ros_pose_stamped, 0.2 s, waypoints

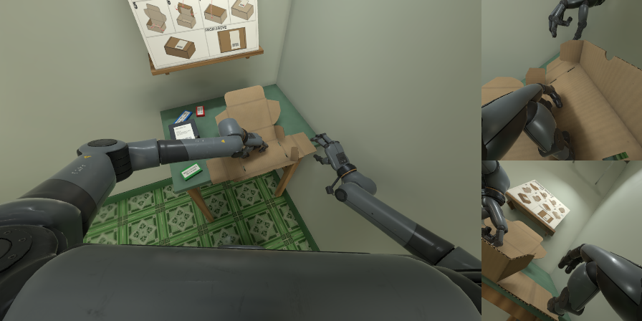R 546 -299 869, 73 30 -62, 58 23 78, 60, tips 16 8 123, 27 85 125, 6 85 124, -13 40 67. L 556 -42 802, 0 0 -100, -53 85 0, 29, tips 18 -15 108, 27 -77 109, 6 -44 75, -13 -40 67. Base. Head 2 58. Camera 115 3 1445, 53 2 -85, 3 -100 0
right_pose: {position: {x: 0.5457, y: -0.2993, z: 0.8691}, orientation: {x: 0.504, y: 0.746, z: 0.362, w: 0.242}}
right_gripper: {position: 0.0600}
right_thumb: {thumb_x: 0.0163, thumb_y: 0.0084, thumb_z: 0.1235}
right_index: {index_x: 0.0270, index_y: 0.0850, index_z: 0.1249}
right_middle: {middle_x: 0.0056, middle_y: 0.0850, middle_z: 0.1243}
right_ring: {ring_x: -0.0131, ring_y: 0.0403, ring_z: 0.0667}
left_pose: {position: {x: 0.5559, y: -0.0421, z: 0.8024}, orientation: {x: 0.273, y: -0.962, z: -0.001, w: 0.002}}
left_gripper: {position: 0.0289}
left_thumb: {thumb_x: 0.0178, thumb_y: -0.0151, thumb_z: 0.1078}
left_index: {index_x: 0.0268, index_y: -0.0771, index_z: 0.1090}
left_middle: {middle_x: 0.0056, middle_y: -0.0439, middle_z: 0.0750}
left_ring: {ring_x: -0.0131, ring_y: -0.0403, ring_z: 0.0667}
base: {forward: 0.0000, left: 0.0000, turn_left: 0.000}
head: {pan: 0.032, tilt: 1.016}

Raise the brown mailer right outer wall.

right_pose: {position: {x: 0.5529, y: -0.2996, z: 0.8377}, orientation: {x: 0.505, y: 0.746, z: 0.361, w: 0.240}}
right_gripper: {position: 0.0604}
right_thumb: {thumb_x: 0.0164, thumb_y: 0.0083, thumb_z: 0.1234}
right_index: {index_x: 0.0272, index_y: 0.0848, index_z: 0.1249}
right_middle: {middle_x: 0.0056, middle_y: 0.0851, middle_z: 0.1244}
right_ring: {ring_x: -0.0132, ring_y: 0.0404, ring_z: 0.0672}
left_pose: {position: {x: 0.5548, y: -0.0413, z: 0.7903}, orientation: {x: 0.274, y: -0.962, z: -0.015, w: 0.004}}
left_gripper: {position: 0.0346}
left_thumb: {thumb_x: 0.0179, thumb_y: -0.0149, thumb_z: 0.1077}
left_index: {index_x: 0.0278, index_y: -0.0889, index_z: 0.1128}
left_middle: {middle_x: 0.0056, middle_y: -0.0439, middle_z: 0.0751}
left_ring: {ring_x: -0.0131, ring_y: -0.0402, ring_z: 0.0661}
base: {forward: 0.0001, left: 0.0000, turn_left: 0.000}
head: {pan: 0.030, tilt: 1.015}
